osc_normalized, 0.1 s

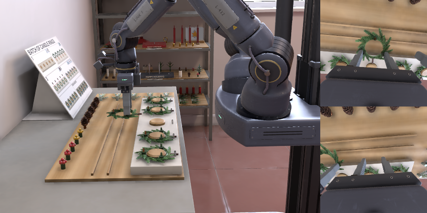R 492 -100 95, 0 0 -100, 0 -100 0, 46. L 481 58 92, 0 0 -100, 0 -100 0, 63. Base. Camera 373 1280 459, 0 -96 -29, -100 0 -2

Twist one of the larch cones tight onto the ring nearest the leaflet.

[0.170, -0.009, -0.004, 0.000, 0.000, 0.000, 0.16, -0.140, 0.002, 0.006, 0.000, 0.000, 0.000, -0.01, 0.000, 0.000, 0.000]
